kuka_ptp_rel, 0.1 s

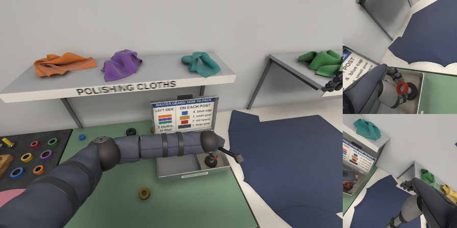R joints 29 90 7 113 89 -89 23, 428 -436 448, 0 0 -100, 100 0 0, 96, tips 15 -12 123, 21 106 124, 4 106 125, -13 107 122, -28 104 102. L joints 63 -3 -89 79 34 -63 54, 497 -190 94, 0 0 -100, -81 59 0, 30, tips 15 -23 124, 24 -67 125, 7 -69 125, -10 -42 56, -22 -42 51. Torso joints 761. Head 0 43. Camera 133 0 678, 73 0 -68, 0 -100 0

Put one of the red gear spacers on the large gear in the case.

R: PTP_REL {A1 0.04, A2 -0.11, A3 0.04, A4 0.00, A5 -0.06, A6 -0.11, A7 -0.02}
L: PTP_REL {A1 -0.15, A2 -0.09, A3 -0.07, A4 -0.36, A5 -0.10, A6 0.27, A7 -0.09}
L: GRIP(15.3)
